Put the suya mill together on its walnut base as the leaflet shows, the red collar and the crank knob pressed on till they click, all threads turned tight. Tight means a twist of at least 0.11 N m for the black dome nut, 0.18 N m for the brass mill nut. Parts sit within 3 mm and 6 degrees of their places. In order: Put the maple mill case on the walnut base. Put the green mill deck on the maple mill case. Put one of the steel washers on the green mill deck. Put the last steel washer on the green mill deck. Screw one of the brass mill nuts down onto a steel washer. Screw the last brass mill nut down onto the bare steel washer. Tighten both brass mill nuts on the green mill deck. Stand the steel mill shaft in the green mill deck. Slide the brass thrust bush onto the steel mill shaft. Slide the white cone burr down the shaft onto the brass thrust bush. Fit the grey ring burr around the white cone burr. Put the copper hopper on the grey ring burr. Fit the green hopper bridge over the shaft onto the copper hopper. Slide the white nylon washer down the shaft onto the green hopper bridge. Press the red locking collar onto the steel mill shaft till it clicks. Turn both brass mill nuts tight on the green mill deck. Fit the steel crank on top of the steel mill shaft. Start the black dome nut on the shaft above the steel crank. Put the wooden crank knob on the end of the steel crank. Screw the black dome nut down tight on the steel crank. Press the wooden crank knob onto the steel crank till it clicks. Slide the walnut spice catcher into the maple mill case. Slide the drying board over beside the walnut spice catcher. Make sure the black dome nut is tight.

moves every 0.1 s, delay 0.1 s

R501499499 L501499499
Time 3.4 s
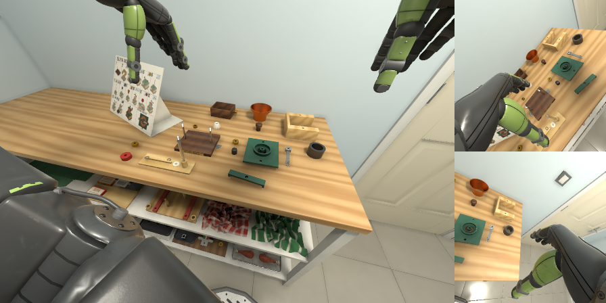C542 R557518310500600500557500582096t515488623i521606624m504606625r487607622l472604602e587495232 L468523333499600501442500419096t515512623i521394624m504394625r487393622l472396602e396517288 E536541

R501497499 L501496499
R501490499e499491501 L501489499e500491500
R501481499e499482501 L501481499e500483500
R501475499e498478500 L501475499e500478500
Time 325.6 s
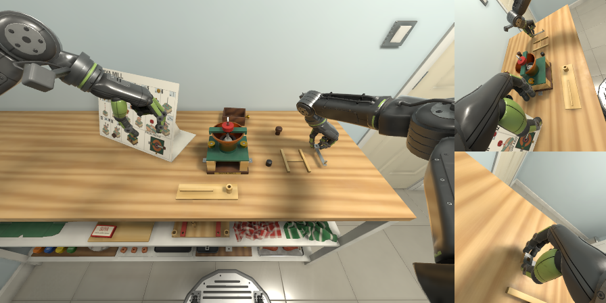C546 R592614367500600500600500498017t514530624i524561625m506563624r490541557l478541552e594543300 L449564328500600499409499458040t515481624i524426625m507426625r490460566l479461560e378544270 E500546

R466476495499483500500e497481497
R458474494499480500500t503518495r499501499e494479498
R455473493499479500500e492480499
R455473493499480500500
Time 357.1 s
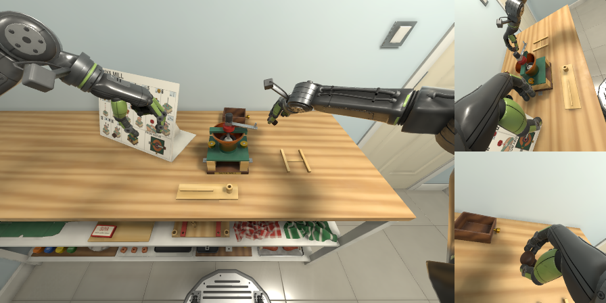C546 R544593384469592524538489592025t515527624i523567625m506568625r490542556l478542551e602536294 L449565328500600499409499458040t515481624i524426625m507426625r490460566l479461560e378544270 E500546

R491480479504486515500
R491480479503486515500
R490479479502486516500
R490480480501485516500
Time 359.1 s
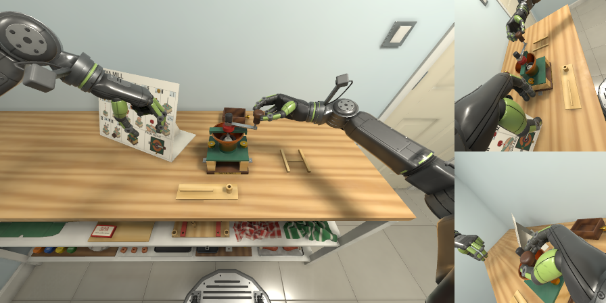C546 R525567351409520464462492592025t515527624i523567625m506568625r490542556l478542551e615573280 L449565328500600499409499458040t515481624i524426625m507426625r490460566l479461560e378544270 E500546

hold
R500499500
hold
hold
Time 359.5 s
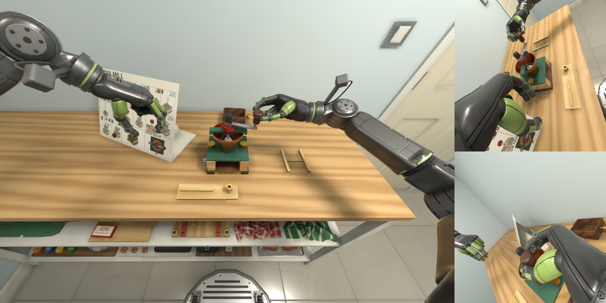C546 R525567351409520464462492592025t515527624i523567625m506568624r490542556l478542551e615573281 L449565328500600499409499458040t515481624i524426625m507426625r490460566l479461560e378544271 E500546

R500499499501500501500
R500501500501500502500t500516496i499491497m500492498r500501500e497509500
R500503500e496510501
R500504499e497508500
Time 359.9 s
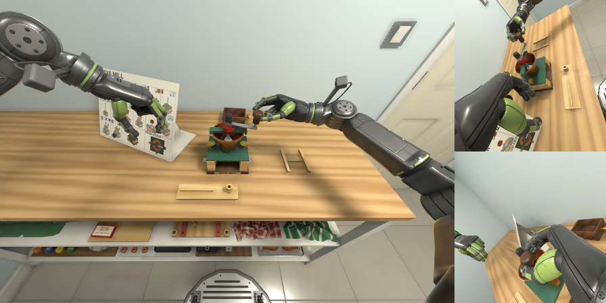C546 R525568351408519464462490592025t514527624i524566625m506568625r490542556l478542551e615574281 L449565328500600499409499458040t515481624i524426625m507426625r490460566l479461560e378544271 E500546

R500505499
R499505499
R499506498
R500498499
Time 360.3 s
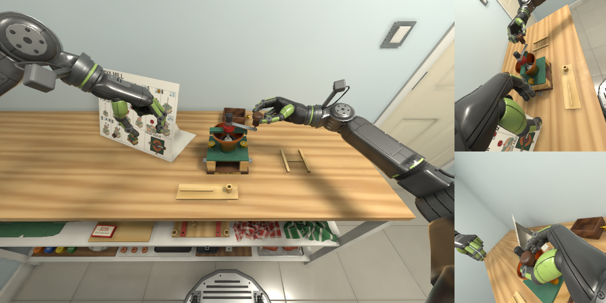C546 R525570351408519465462490592025t515527624i524566625m506567625r490543556l478542551e614577281 L449565328500600499409499458040t515481624i524426625m507426625r490460566l479461560e378544271 E500546

hold
R500496499
Rt502517495i499492498
hold
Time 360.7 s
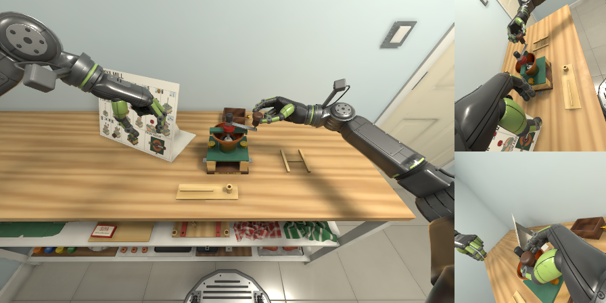C546 R525569351409519464462490592025t514527624i524566625m506567625r490543556l478542551e614577281 L449565328500600499409499458040t515481624i524426625m507426625r490460566l479461560e378544271 E500546

hold
hold
R500499498
R500501498e498505500
R499503498e497507500
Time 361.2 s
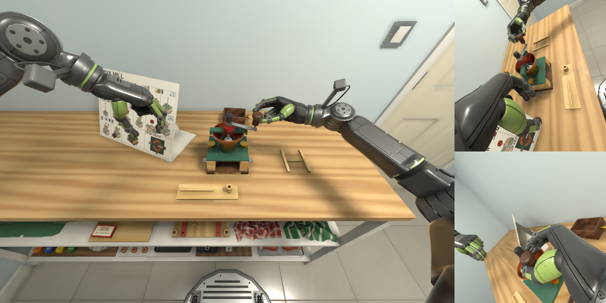C546 R525569351408519464462490592025t514527624i524566625m506567625r490543556l478542551e614577280 L449565328500600499409499458040t515481624i524426625m507426625r490460566l479461560e378544271 E500546

R499505499e497506501
R499506499e498505500
R499505499e498505500
R500503499t502516496e498504500
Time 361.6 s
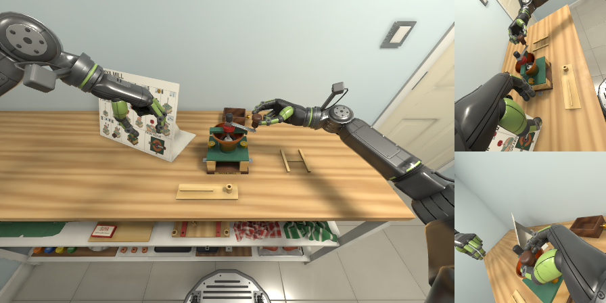C546 R525571351408519464462490592025t515527624i524566625m506567625r490543556l478542551e613579280 L449565328500600499409499458040t515481624i524426625m507426625r490460566l479461560e378544271 E500546

R500502499
R500499499
hold
Rt497515495i497488497m500495498
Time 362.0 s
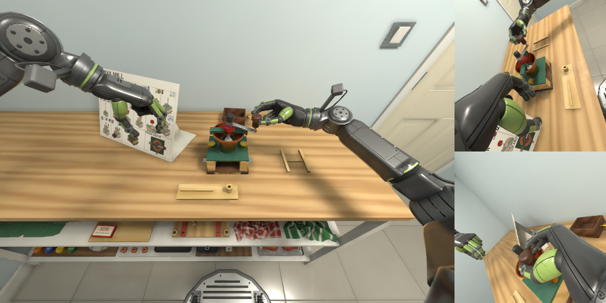C546 R525571351408519464462490592024t519528624i525568625m506566625r490543556l478542551e613580280 L449565328500600499409499458040t515481624i524426625m507426625r490460566l479461560e378544271 E500546

hold
hold
hold
hold
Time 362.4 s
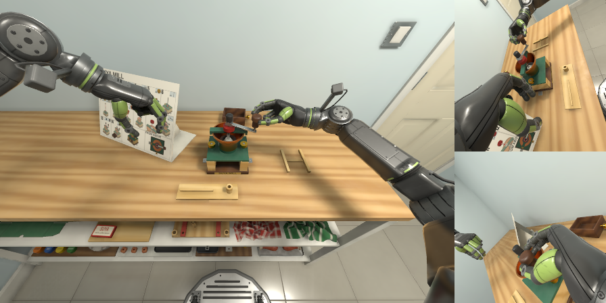C546 R525571351408519464462490592024t517528624i524568625m506566625r490543556l478542551e613580280 L449565328500600499409499458040t515481624i524426625m507426625r490460566l479461560e378544271 E500546

R501501499
hold
R501501500
R501502500
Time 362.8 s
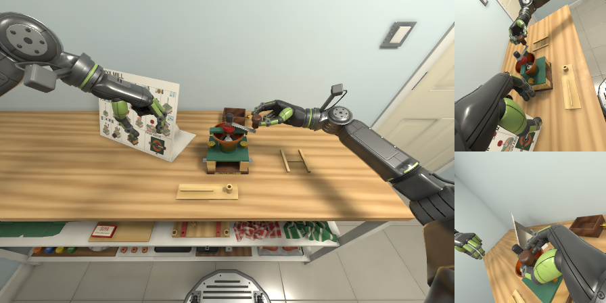C546 R525572351408519464462490592024t515528624i524568625m506566625r490543556l478542551e613580280 L449565328500600499409499458040t515481624i524426625m507426625r490460566l479461560e378544271 E500546

R500502499
hold
hold
hold
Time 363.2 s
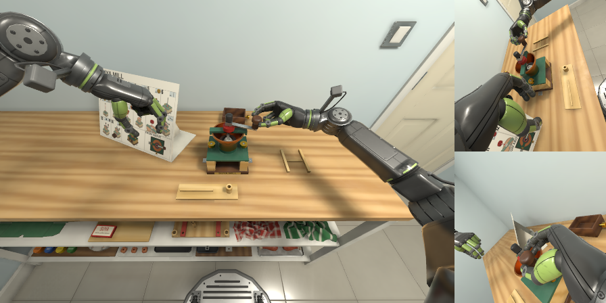C546 R525573351408519465462490592024t515527624i524567625m506566625r490543556l478542551e613580280 L449565328500600499409499458040t515481624i524426625m507426625r490460566l479461560e378544271 E500546

R499499504
R498499508
R497499509
R498499507
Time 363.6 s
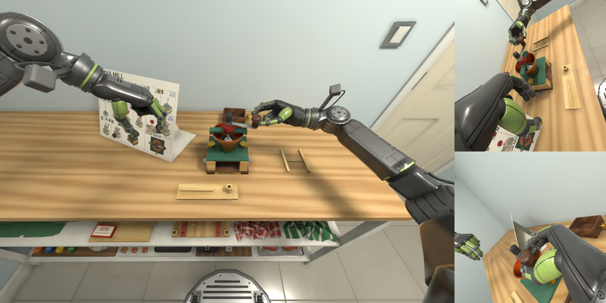C546 R525573353408519464462490592024t515527624i524567625m506566625r490543556l478542551e611581282 L449565328500600499409499458040t515481624i524426625m507426625r490460566l479461560e378544271 E500546

hold
R499500500
hold
hold
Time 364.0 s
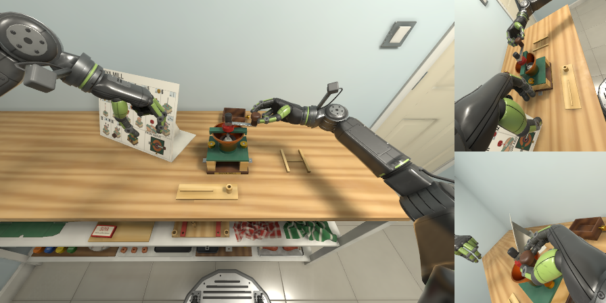C546 R524573356408519464462490592024t515527624i524567625m506566624r490543556l478542551e610580283 L449565328500600499409499458040t515481624i524426625m507426625r490460566l479461560e378544271 E500546

Rt500512497i499492498m500496499
Rt500505499i499497499m500498499
Rt500499500i500501500m500501500
Rt500497500i500503500m500503500
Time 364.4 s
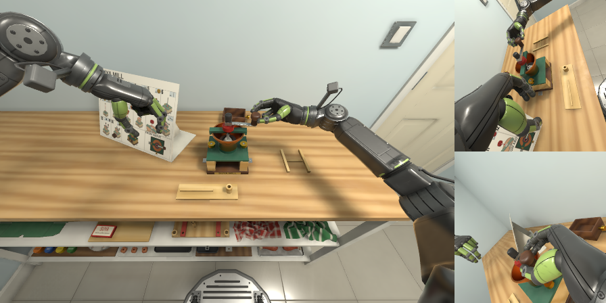C546 R524573356408519465462490592025t516527624i525568625m506566625r490543556l478542551e610581283 L449565328500600499409499458040t515481624i524426625m507426625r490460566l479461560e378544271 E500546

Rt499496500i500504500m500505500
hold
R500498498t500498500r500499502l500499501
Ri499501500
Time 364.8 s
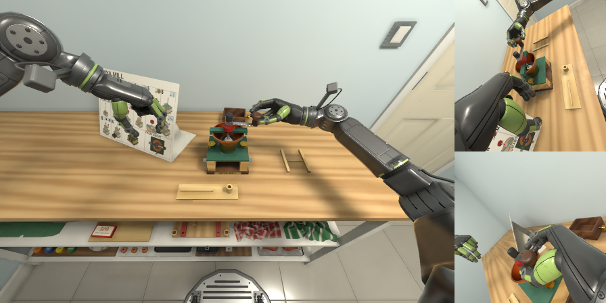C546 R524573356409519464462491592033t515523624i524572625m506571625r490543556l478542551e610581283 L449565328500600499409499458040t515481624i524426625m507426625r490460566l479461560e378544271 E500546

R501498499500500499500t500499500m500501500r500498506l501498505
R500497499501501495500m500501501r500499504l500500504
R498496499503501491500t500499501l500499503
R497495499504501488500r500500502l500500502
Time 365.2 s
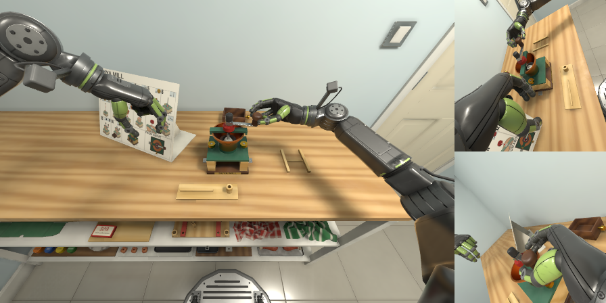C546 R524573355409522465462491592035t515522624i524573625m506572625r490541561l478540556e611579283 L449565328500600499409499458040t515481624i524426625m507426625r490460566l479461560e378544270 E500546

R497495499504502487500t500499500
R498494499503502488500r500500502l501500502
R498494499503501488500r500500502
R497495499503501487500r500500502
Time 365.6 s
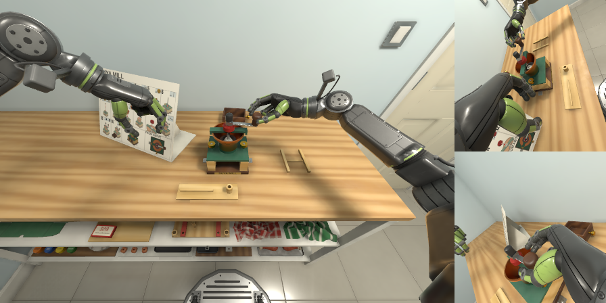C546 R523572356414540469463493593037t515521624i524573625m506573626r490541563l478540558e612571285 L449565328500600499409499458040t515481624i524426625m507426625r490460566l479461560e378544271 E500546

R497495499503501487500r500500502l500500501e500478505
R497495499503501488500
R497495499503501488500
R496496499503501487500
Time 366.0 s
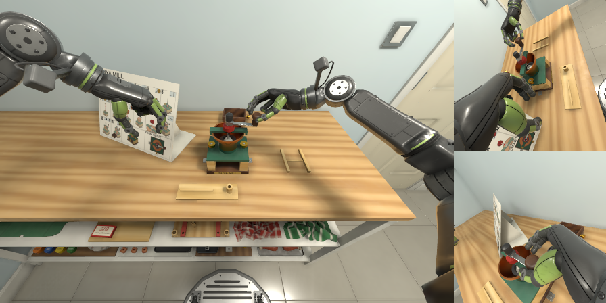C546 R522571356423557472463496593037t515521624i524573625m506573626r490541566l478539559e612563287 L449565328500600499409499458040t515481624i524426625m507426625r490460566l479461560e378544271 E500546

R496495499503501487500
R496495498502501488500
R497496498502502488500
R498497499502501492500
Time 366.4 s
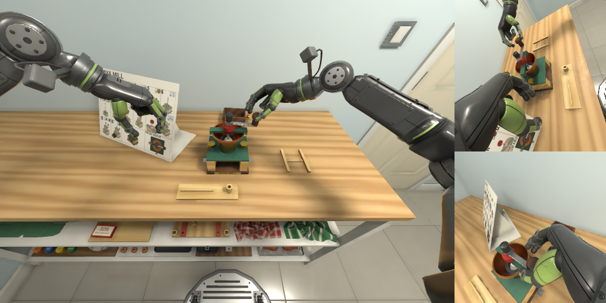C546 R521570356435572476464499593037t515521624i524573625m506573626r490541566l478539559e610555289 L449565328500600499409499458040t515481624i524426625m507426625r490460566l479461560e378544271 E500546

hold
R501499499500500500500
hold
L502499499
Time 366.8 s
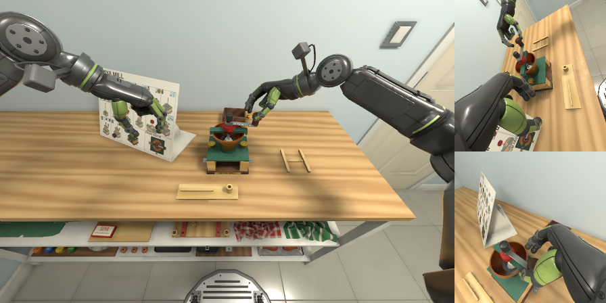C546 R520569356440577477465500594037t515521624i524573625m506573626r490541566l478539559e609553290 L449565328500600499409499458040t515481624i524426625m507426625r490460566l479461560e378544271 E500546

L509497503500495500500
L518495508500490500500
L526494512500486500500
L531493514501483500500
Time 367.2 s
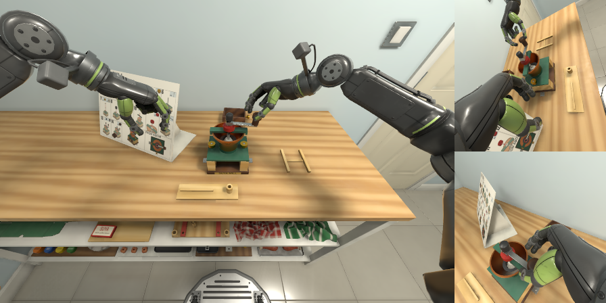C546 R520569356440577477465500594037t515521624i524573625m506573626r490541566l478539559e609553290 L453564330500600498413499451040t515481624i524426625m507426625r490460566l479461560e380542273 E500546

L533493514501483500500
L533492514501483500500
L532493514501482500500e525481521
L532493514501482500500
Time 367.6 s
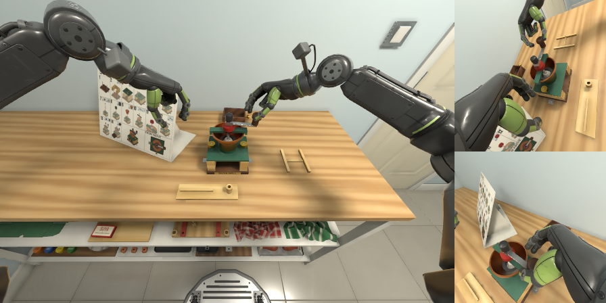C546 R520569356440577477465501594037t515521624i524573625m506573626r490541566l478539559e609553290 L466561336500600499428499431040t515481624i524426625m507426625r490460566l479461560e388537282 E500546

L532492514501482500500
L532493514500482500500
L532493514500482500500
L532493514501483500500
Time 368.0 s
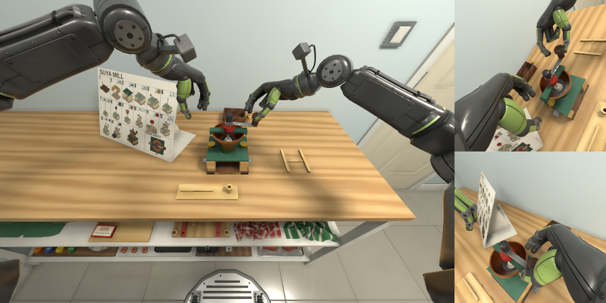C546 R520570356440577477465500594037t515521624i524573625m506573626r490541566l478539559e609553290 L480559343500600499450499414040t515481624i524426625m507426625r490460566l479461560e401529291 E500546

L532492514501483500500
L530493513501482500500e541483511
L523494509501484500500
L515497506501486500500
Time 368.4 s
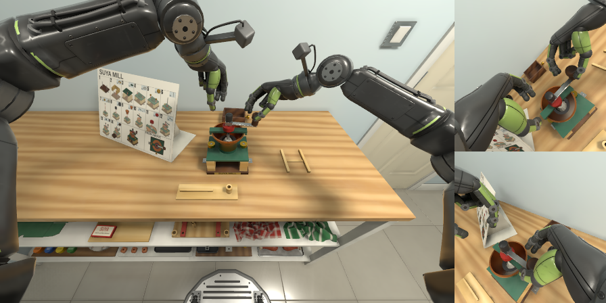C546 R520569356440576477465500594037t515521624i524573625m506573626r490541566l478539559e609553290 L494556350500600499474499403040t515481624i524426625m507426625r490460566l479461560e418522297 E500546

L512503506500490500500
L513509506500495500500
L510514504
L504515501
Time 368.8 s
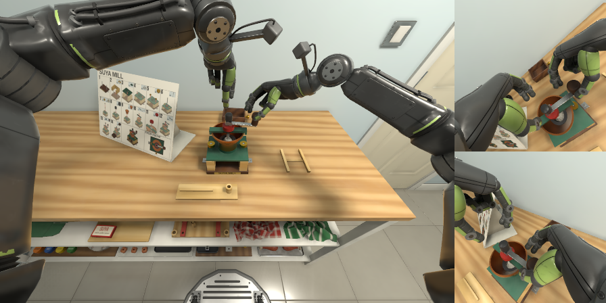C546 R520569356440576477465500594037t515521624i524573625m506573626r490541566l478539559e609553290 L501557354500600499489499401040t515481624i524426625m507426625r490460566l479461560e428520300 E500546

L499509499
hold
L499499498
hold
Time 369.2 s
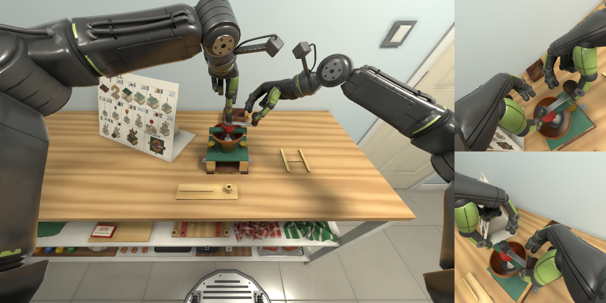C546 R520569356440576477465500594037t515521624i524573625m506573626r490541566l478539559e609553290 L502562354500600499490499401040t515481624i524426625m507426625r490460566l479461560e428522301 E500546

hold
hold
L498499499
L496499499
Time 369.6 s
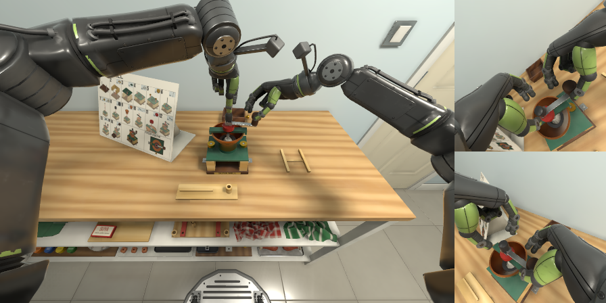C546 R520569356440576477465500594037t515521624i524573625m506573626r490541566l478539559e609553290 L502562354500600500489500401040t515481624i524426625m507426625r490460566l479461560e428522301 E500546

hold
hold
hold
L499510499
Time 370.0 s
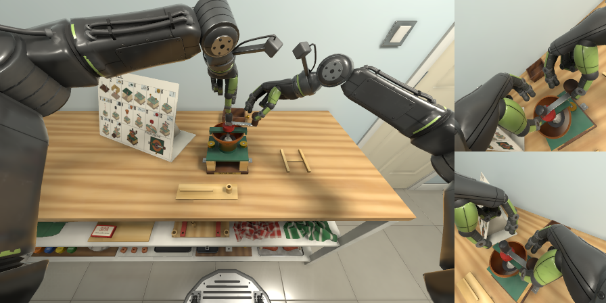C546 R520569356440576477465500594037t515521624i524573625m506573626r490541566l478539559e609553290 L502562354500600500489500401040t515481624i524426625m507426625r490460566l479461560e428522301 E500546

L498521499500500499500t500496500i499504500m500504500
L497522499e496508503
L498515499t500496500i500504500m500504500
L499507498t500499500i500500501m500501500
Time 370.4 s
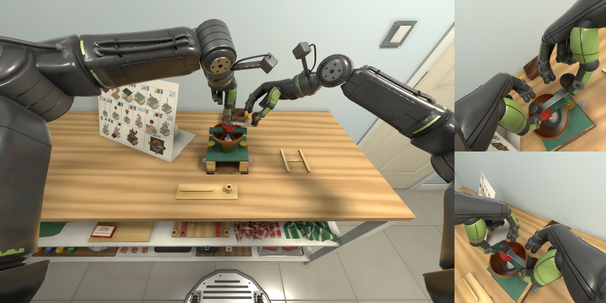C546 R520569356440576477465500594037t515521624i524573625m506573626r490541566l478539559e609553290 L501570354501600499489499401034t515478624i523429625m507429625r490460566l479461560e427525302 E500546

Lt501494499i500502499m500503499r500499498l500499499
Lt500499500i500501500m500501500r500499500l500499500
Lt500495499i500503499m500503499r500500498l500500499
Lt500498501i500503501m500503501r500500501l500500501
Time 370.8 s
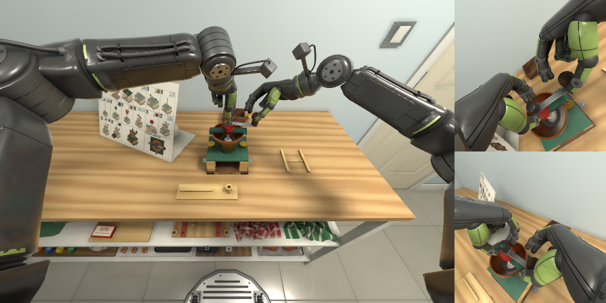C546 R520570356440576477465500594037t515521624i524573625m506573626r490541566l478539559e609553290 L502571354501600499489499401028t515475624i524431625m507432625r490459565l478460559e426526302 E500546

Li500503501m500503501
Lt500498501i500504501m500503501r500500501
L499499499t500496500i500506500m500505500
Lt500495500i500507500m500505500
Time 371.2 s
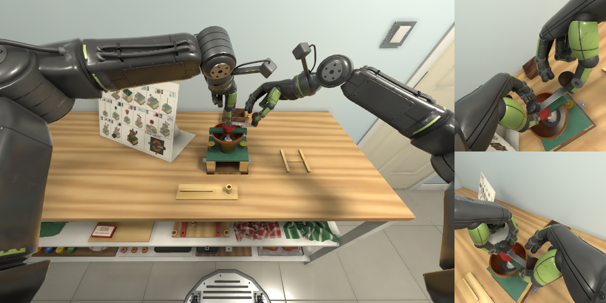C546 R520570356440576477465500594037t515521624i524573625m506573626r490541566l478539559e609553290 L502571354501600499489499401021t515472625i524435626m507436625r490460566l478461560e426526302 E500546

Lt500499500i500507500m500503500
Lt500498499i500502499
Lt500491497i499503498m499503498r500500499l501500499
Lt501485496i499505498m499505498r500500497l501500497
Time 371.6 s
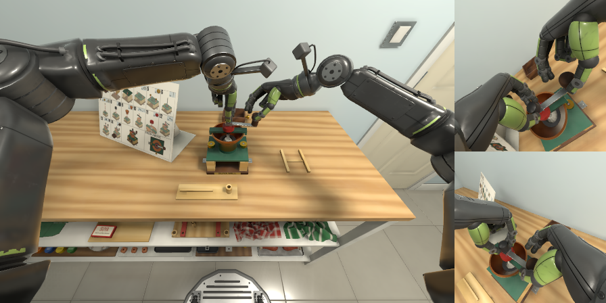C546 R520570356440576477465500594037t515521624i524573625m506573626r490541566l478539559e609553290 L502571354501600499489499401018t515472625i524440626m507438626r490460566l478461560e426526302 E500546

Lt501483496i499507498m499507497
Lt501485496r500500497l501500497
Lm500508497r500500497
Lr500500497l500500498
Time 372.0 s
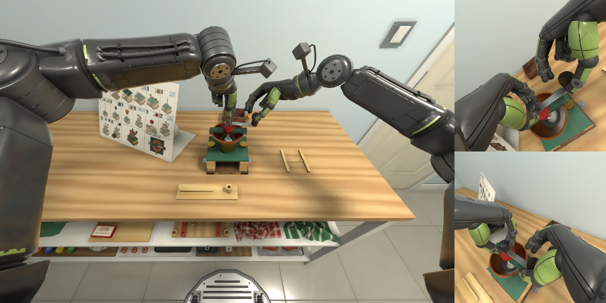C546 R520570356440576477465500594037t515521624i524573625m506573626r490541566l478539559e609553290 L502571354501600499489499401015t515469624i524440626m506438626r490460562l479460556e426526302 E500546

Lr500500497l500500498
Lt501489497i499506498m500506498
L498499498500501500500t500496499i500502499m500502499r500500501l501500500
L497499497500506500500t500501500i500499500m500499500l500500502
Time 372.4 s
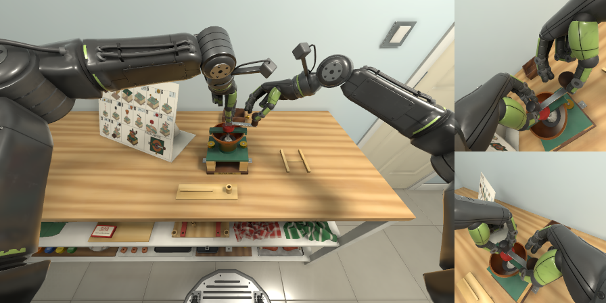C546 R520570356440576477465500594037t515521624i524573625m506573626r490541566l478539559e609553290 L501571354501600499489499401016t515469624i524440626m506438626r490460559l479460554e426526302 E500546

L497499497500524500500
L497500498499542500500t500499500l500500501
L497500499500547500500m500501500
L497500499500546499500i500502500
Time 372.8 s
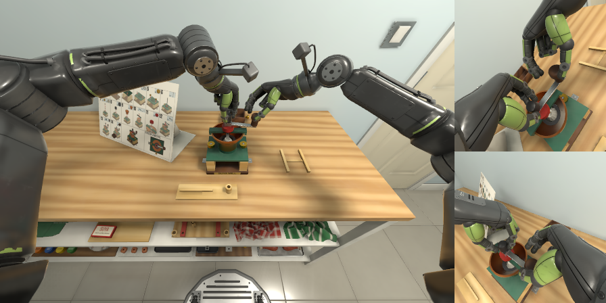C546 R520569356440576477465500594037t515520624i524573625m506573626r490541566l478539559e609553290 L501571354500600499449499414019t516471625i525437626m506437626r490460561l479460556e420530302 E500546

L498500499500546499500
L498499499500546500500i499503499
L499499499500547500500t499498499i499503499e521524511
L499499499500550500500i499503499
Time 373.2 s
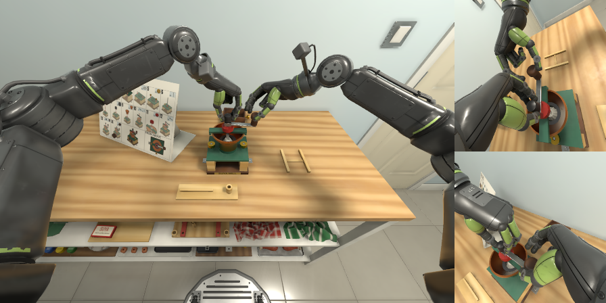C546 R520570356440576477465500594037t515520624i524573625m506573626r490541566l478539559e609553290 L500571354499600499406499467018t516471625i524438626m506437626r490460561l479460556e419541304 E500546

L499500499500543499500t499506499i499492499m500492499r500500501l500500501
L499499498500526499500t499507499i499491499m500491499r500500502l500500502
L498499498501502500500i499492499m500494499
L499498499501473501500t500501500i500498500m500499500r500500502l500500502
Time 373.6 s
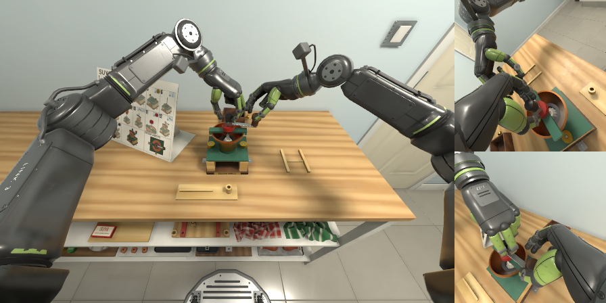C547 R520570356440576477465500594037t515520624i524573625m506573626r490541566l478539559e609553290 L500571354500600499401500516031t515476624i523431625m506429625r490460563l479460557e430546308 E500546

L498499499501454501500r500500502e466492490
L499498498501451500500r500500502
L500498498500452499500m500501500l501500501
L502499499500452499500r500500501
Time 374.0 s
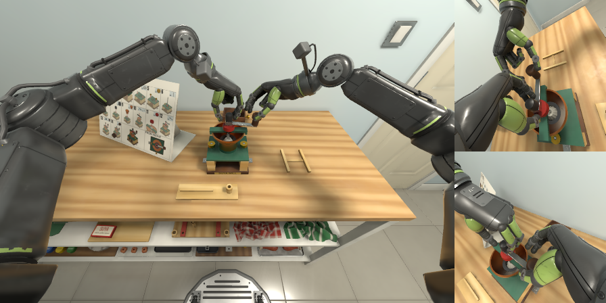C546 R520569356440577477465500594037t515520624i524573625m506573626r490541566l478539559e609553290 L500571354499600499411499454031t515476624i524430625m506430625r490460565l478460559e419543305 E500546

L502499499500451500500t500496500i500504500m500504500e504475496
L501498499500451500500m500504500
L501498499501452500500i500504500m500504500
L501498499501466500500t500497500i500504500m500504500
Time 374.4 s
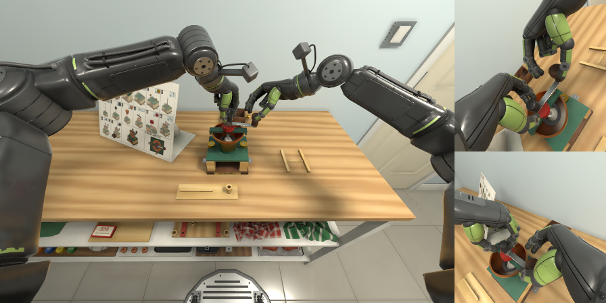C546 R520569356440576477465500594037t515520624i524573625m506573626r490541566l478539559e609553290 L501571354500600499465499406024t515473624i524433625m506434625r490460566l479461559e420533303 E500546

L500498499500485499500i500504500m500504500
L498500499499513500500t500497500i500503500e493504499
L497500498499538500500
L497499498500548499500t502483495i499508498m500508497r500500498l500500498
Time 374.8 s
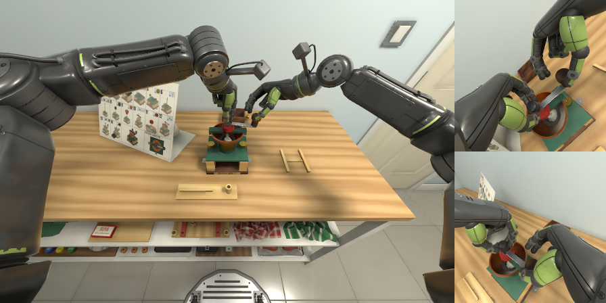C546 R520569356440576477465500594037t515520624i524573625m506573626r490541566l478539559e608553290 L501571354500600499468499405019t515471624i524437625m506438625r490460566l479461559e423530303 E500546

L497499499500547499500t504470487i498515494m499514493r500500497
L498499499500546500500t504467484i497519492m499515492l500500497
L499499499500546500500t503470487i497520493m499515493r500500497
L499499499500548499500t502473488i497519493m500514493r500500497l501500498e519524510
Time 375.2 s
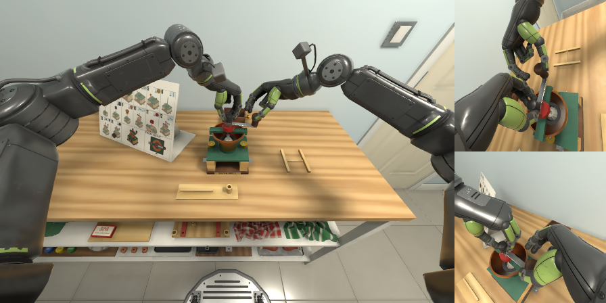C546 R520569356440576477465500594037t515520624i524573625m506573626r490541566l478539559e609553290 L501571354499600499414499449013t516467623i524437625m505440624r491460563l479460557e418540303 E500546

L498499499500550500500t502475490i497518494m500512495r500500497l501499498
Rt499501500 L498500499500545500500t501485495i497510497m500507497r500500499l500500499
L499500498500529499500t500497499i499501499m500501499r500500501l500500501
L499500498500505500500t500501500i500498500m500498500r500500502
